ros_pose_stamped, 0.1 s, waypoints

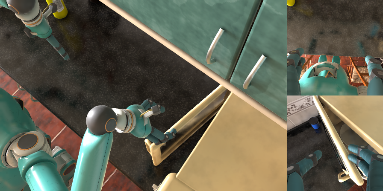R 390 -521 1225, 56 -34 -75, -53 -85 0, 56, tips 0 -37 145, 12 36 146, -12 36 146. L 367 -60 1199, 0 0 -100, 0 -100 0, 126, tips 0 75 145, 12 -74 147, -12 -74 147. Camera 176 -705 2169, 23 28 -93, 64 -76 -7
right_pose: {position: {x: 0.3903, y: -0.5205, z: 1.2249}, orientation: {x: 0.900, y: -0.257, z: 0.338, w: 0.095}}
right_gripper: {position: 0.0558}
right_thumb: {thumb_x: 0.0000, thumb_y: -0.0370, thumb_z: 0.1454}
right_index: {index_x: 0.0115, index_y: 0.0359, index_z: 0.1464}
right_middle: {middle_x: -0.0115, middle_y: 0.0359, middle_z: 0.1464}
left_pose: {position: {x: 0.3665, y: -0.0602, z: 1.1992}, orientation: {x: 1.000, y: 0.000, z: 0.000, w: 0.000}}
left_gripper: {position: 0.1261}
left_thumb: {thumb_x: 0.0000, thumb_y: 0.0751, thumb_z: 0.1454}
left_index: {index_x: 0.0115, index_y: -0.0741, index_z: 0.1465}
left_middle: {middle_x: -0.0115, middle_y: -0.0741, middle_z: 0.1465}

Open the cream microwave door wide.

right_pose: {position: {x: 0.4104, y: -0.5449, z: 1.1976}, orientation: {x: 0.903, y: -0.230, z: 0.351, w: 0.093}}
right_gripper: {position: 0.0563}
right_thumb: {thumb_x: 0.0000, thumb_y: -0.0372, thumb_z: 0.1454}
right_index: {index_x: 0.0115, index_y: 0.0366, index_z: 0.1468}
right_middle: {middle_x: -0.0115, middle_y: 0.0360, middle_z: 0.1464}
left_pose: {position: {x: 0.3669, y: -0.0602, z: 1.1988}, orientation: {x: 1.000, y: 0.000, z: 0.000, w: 0.000}}
